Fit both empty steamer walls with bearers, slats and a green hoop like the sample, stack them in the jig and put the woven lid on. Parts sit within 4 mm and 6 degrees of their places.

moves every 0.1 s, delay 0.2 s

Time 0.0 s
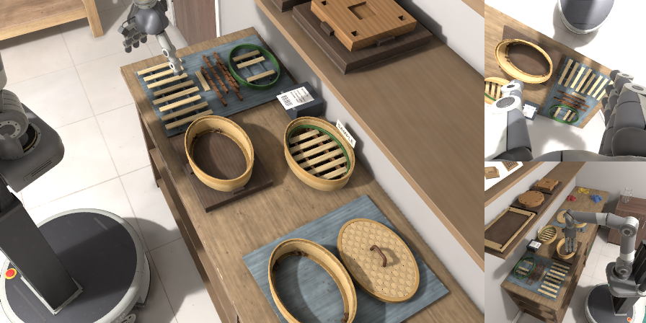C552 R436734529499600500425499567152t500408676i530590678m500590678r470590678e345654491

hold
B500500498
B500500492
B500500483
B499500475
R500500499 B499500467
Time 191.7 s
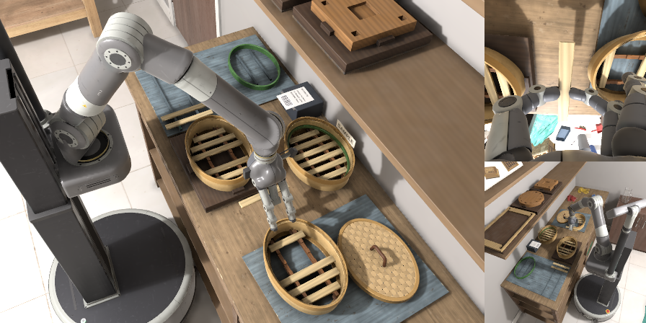C552 R517799445502600497545496411014t500479658i530607669m500516660r470608669e438670460

R529513452
R524515461500500499500
R516516474
R509514486500500499500
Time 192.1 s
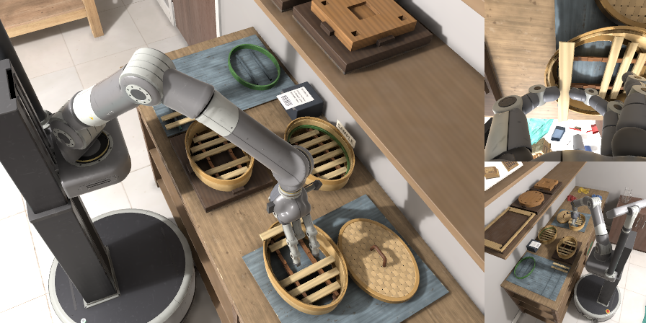C552 R532804422500600498545498411014t500479658i530607669m500516660r470608669e450684447

R504508495
hold
hold
hold
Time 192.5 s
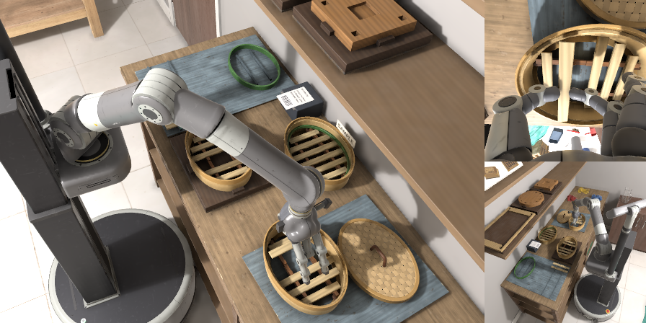C552 R537810414501600498546498411014t500479658i530607669m500516660r470608669e455691442

hold
hold
hold
R499512501
R499523501
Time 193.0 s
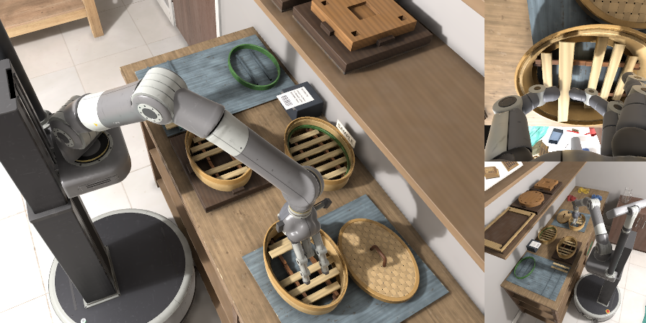C552 R537809414501600498545498411014t500479658i530607669m500516660r470608669e454691443

R499526501
R499521501500500499500
R499513501
R499506500m500497499
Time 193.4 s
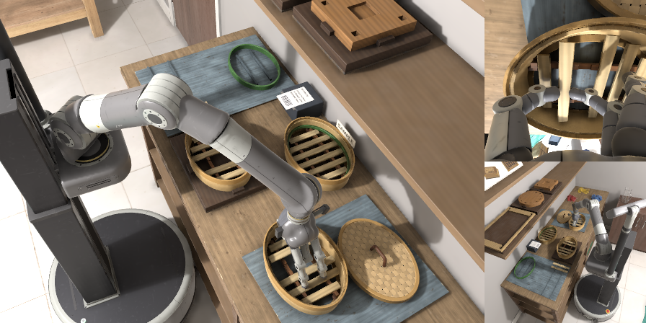C552 R536818414501600498545498411014t500479658i530607669m500516660r470608669e457694442

R500505500t500501500m500499500
Rt500499500m500501500
Rt500497500m500502500
Rt500496500m500504500
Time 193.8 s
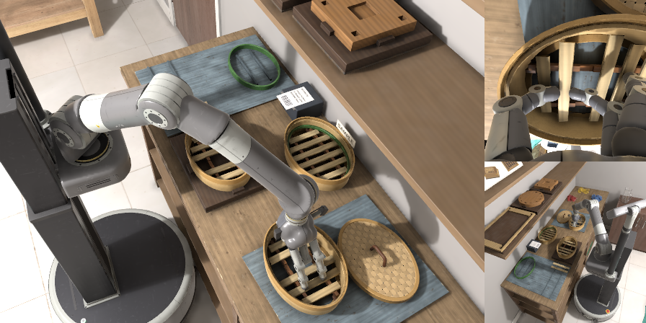C552 R536820414503600496545495411014t500479658i530609668m500517660r470610668e457695442

Rt500497500
hold
Rr500498501
Ri500498501
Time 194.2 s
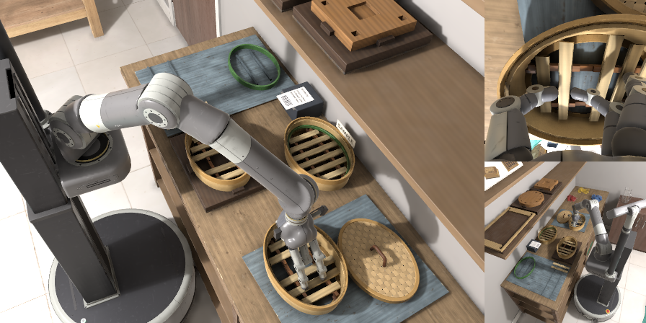C552 R536820414503600496545495411022t500476658i530609668m500520661r470610668e457694442

Rr500498502
Rr500497502
Ri500498502
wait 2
R499489500i500497502r500496502
R497475503502499501500i500498501
R490466518501494501500i500503498m500501500r500503498
R480465535500489501500i500511492r500512493e476466514
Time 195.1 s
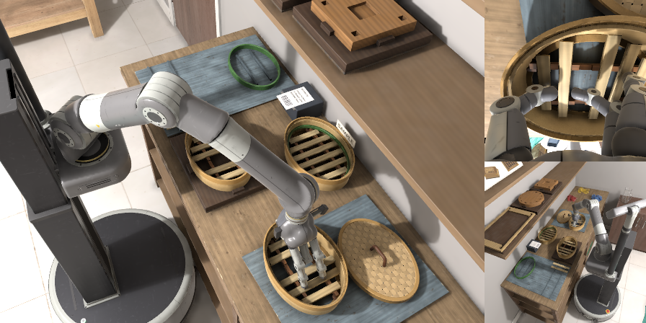C552 R536819414503600496545495411022t500475658i530607670m500521661r470608669e457694442

R474471548500486500500i500514490r500514490
R470479554500484500500i500512491r500511492
R468486556499482500500i500508494r500507494
R468488557499482500500
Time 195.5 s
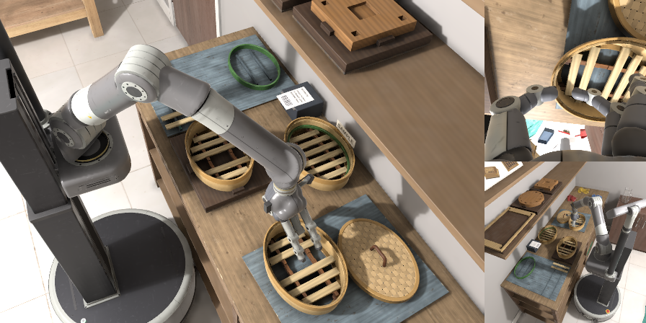C552 R529805427504600497558495418023t500475658i530616664m500521661r470617663e446680448

R468490557500482501500i500502498r500501499
R468492557500482501500r500504496
R468493558500483500500
R467494557499483499500r500504496e474485518
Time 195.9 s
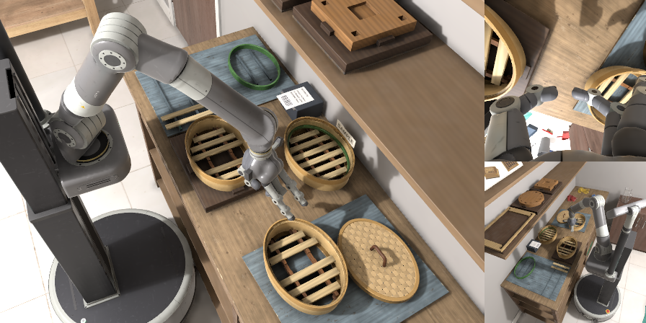C552 R513799455506600497580493440023t500475658i530624658m500522661r470621660e434667459

R467495556499482500500r500504496
R468497556500482500500
R469498557501482500500r500503497
R468499557500482500500
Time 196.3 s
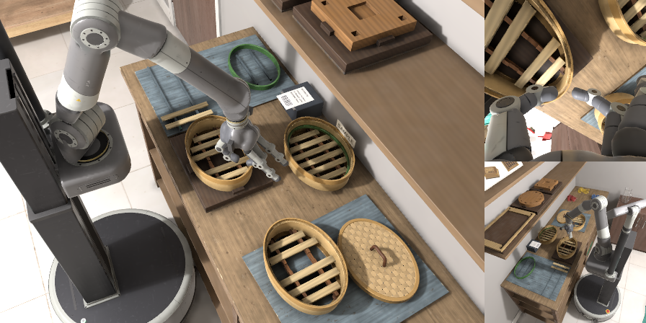C552 R500796477508600496591491461023t500475658i530624657m500522661r470622659e422660468

R467500557500483499500
R467502557501483499500
R468503557501482500500
R469505556501482500500
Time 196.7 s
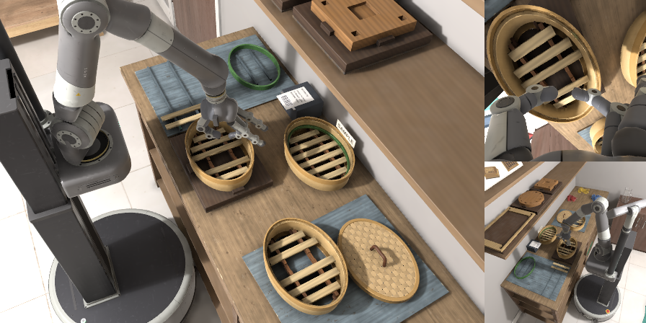C552 R484796505511599498599489490023t500475658i530624657m500522661r470621660e414657476

R469507556501483499500
R468510556501483499500
R469513556501482499500e516506514
R470518553501483500500r500503497
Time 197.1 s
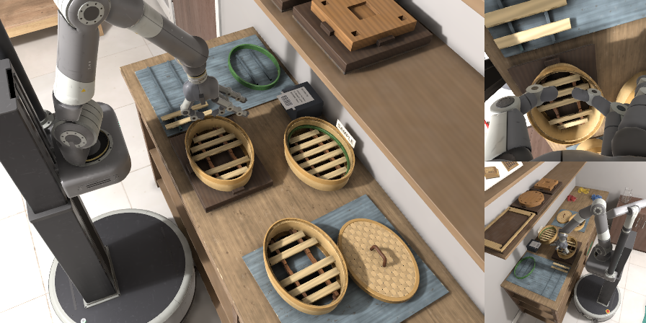C552 R471798527512599501598488514023t500475658i530624657m500522661r470621660e412656483

R475523544501487500500
R481526534501490499500
R489524520501493500500r500503497
R495519508
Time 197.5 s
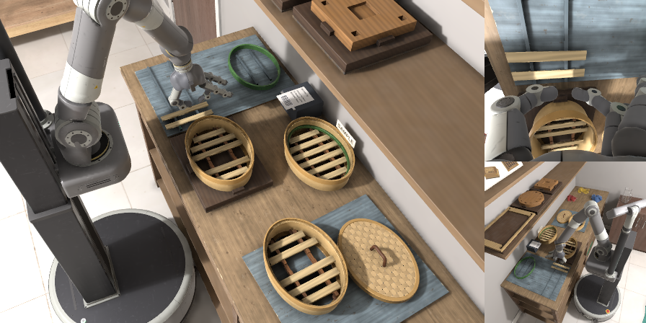C552 R457807551513599504591487539023t500475658i530624657m500522661r470620661e420660491

R499510502
Rr500503497
hold
Rr500503497
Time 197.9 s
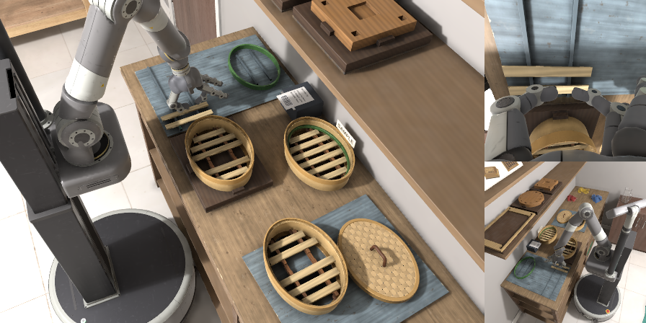C552 R455814555512599505589487543023t500475658i530624657m500522661r470619662e426664498

Rr500503497
Rr500503497
hold
Rr500505496
Rr500506495
hold
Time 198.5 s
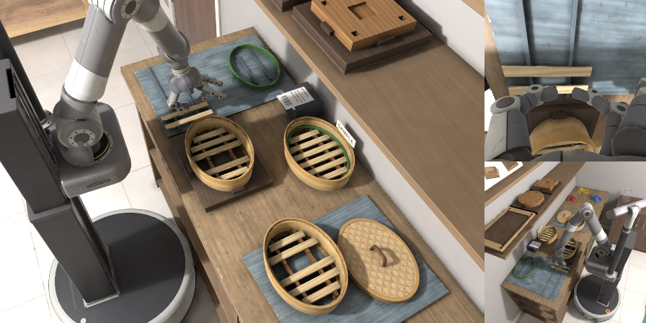C552 R455814555512599506589486543023t500475658i530624657m500522661r470616665e426664498

R500502499r500505496
R500510499r500505496
R500519499501500500500r500505496
R500521500r500504496
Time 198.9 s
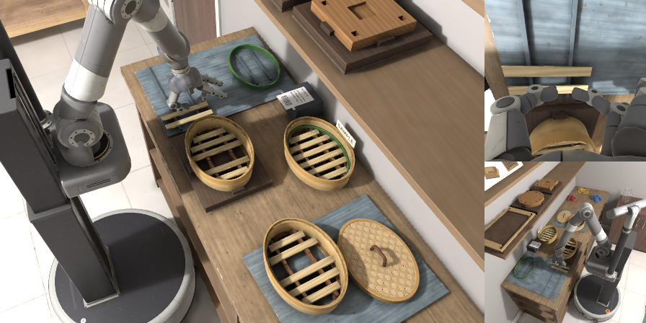C552 R455814555512599506589486543023t500475658i530624657m500522661r470618663e426664498

R499517501
R497509505r500503497
R496502509r500503497
R495500512
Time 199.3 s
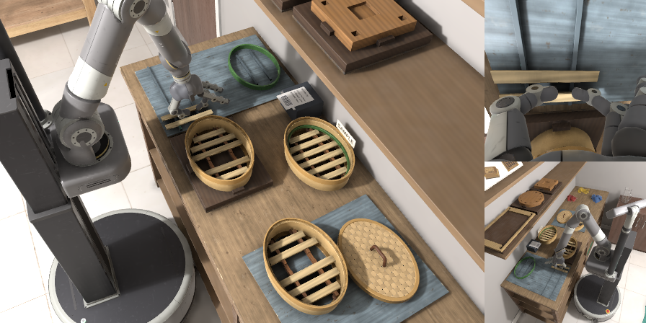C552 R455822555512599506589486543023t500475658i530624657m500522661r470621660e430668504

R494500512
R494500512
R495499510r500503497
R498498505
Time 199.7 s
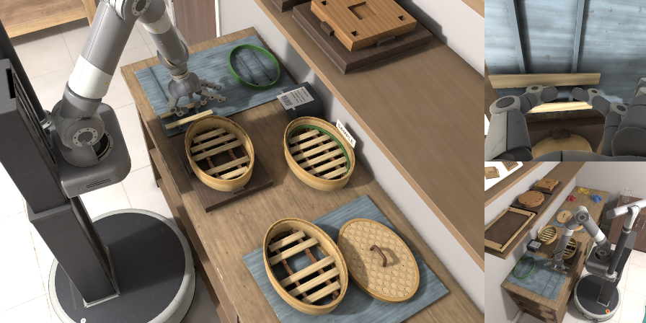C552 R453823559512599506589486543023t500475658i530624657m500522661r470621661e429669508

R501496499
R504490492r500503497
R506485486
R509488478r500503497
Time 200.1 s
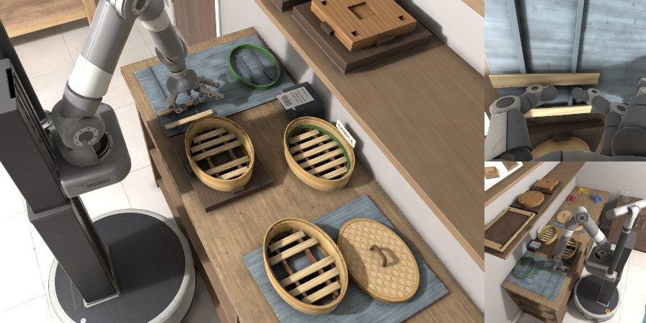C552 R452822562513599506589486542023t500475658i530624657m500522661r470619662e429669508

R512495472r500503497
R515502470500501500500r500503497e504498483
R513507472e507501488
R508512482r500505496
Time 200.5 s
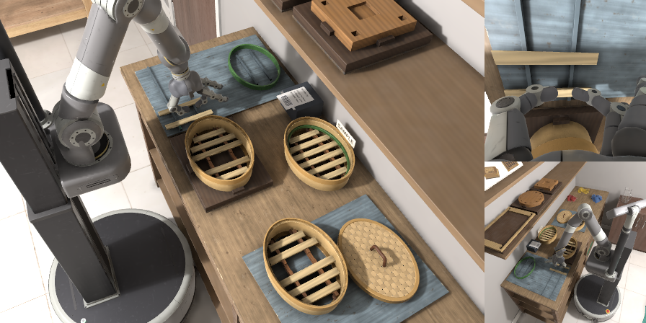C552 R456817553513599507589486543023t500475658i530624657m500522661r470617664e427665500

R503514493r500506495
R498509503r500505496
R496503510r500505496
R495500511r500505496
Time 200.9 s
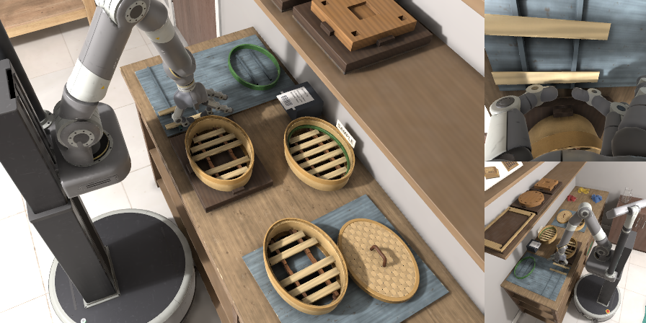C552 R459822545512599507590486542023t500475658i530624657m500522661r470618663e431666498

R495500511r500505496
R497500507
hold
Rr500502498
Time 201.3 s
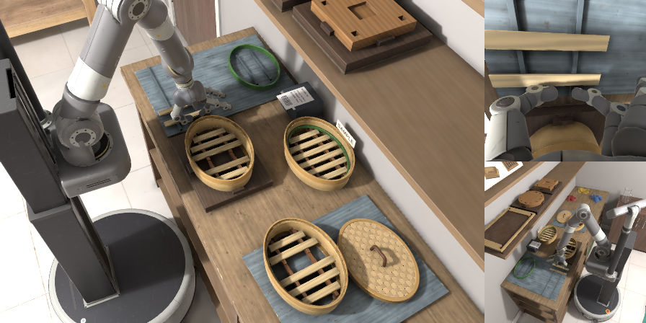C552 R458823549513599506590486542023t500475658i530624657m500522661r470623659e430667502

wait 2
R500498499
R500495498
R500486498500497500500
R499478499499493500500
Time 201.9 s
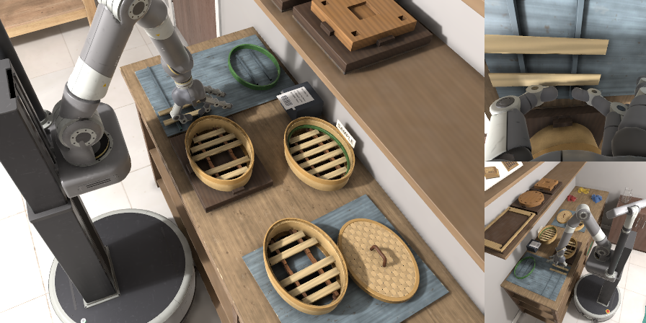C552 R457823550513599506590486542023t500475658i530624657m500522661r470623659e430667502

R497478500499481500500
R495483502500468500500
R495489502500461501500
R494492502499459501500e515504474
